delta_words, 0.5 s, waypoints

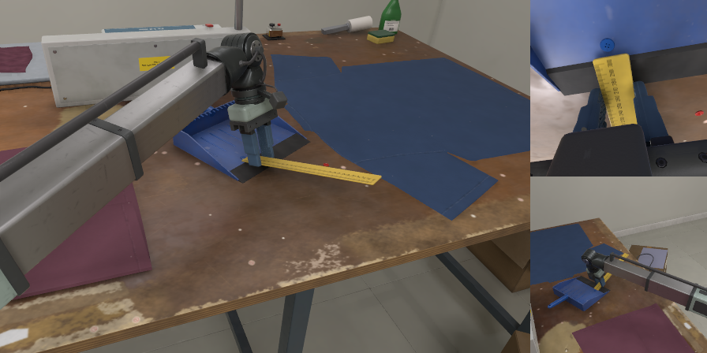R 22 491 776, 23 96 -18, 63 0 78, 33. Camera 522, 4 57 82, 100 -6 0

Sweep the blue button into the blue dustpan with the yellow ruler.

R left 29 up 6 away 25 tipnear 1 tipright 1 close 33
